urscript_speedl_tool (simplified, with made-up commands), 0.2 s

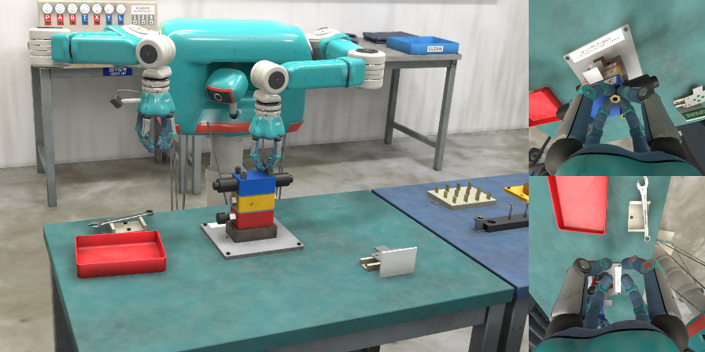R -224 476 1504, -1 100 0, 38 0 92, 22, tips 0 -18 123, 18 0 123, 0 17 123, -18 0 123. L 29 529 1551, 1 100 0, 71 -1 71, 9, tips 0 11 123, 13 0 123, 0 -12 123, -8 0 123. Base. Camera 707, 2 34 94, 100 -5 0

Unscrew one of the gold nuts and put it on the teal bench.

right: speedl(in_tool([0.000, 0.000, 0.000, 0.00, 0.00, 0.00]), a=5)
right: rq_move(210)
right: set_thumb([0.000, 0.000, 0.000])
right: set_index([0.000, 0.000, 0.000])
right: set_middle([0.000, 0.000, 0.000])
right: set_ring([0.000, 0.000, 0.000])
left: speedl(in_tool([0.004, 0.000, -0.003, 0.00, -0.02, -2.20]), a=5)
left: rq_move(255)
left: set_thumb([0.000, 0.000, 0.000])
left: set_index([0.000, 0.000, 0.000])
left: set_middle([0.000, 0.000, 0.000])
left: set_ring([0.000, 0.000, 0.000])
set_base([0.000, 0.000, 0.00])
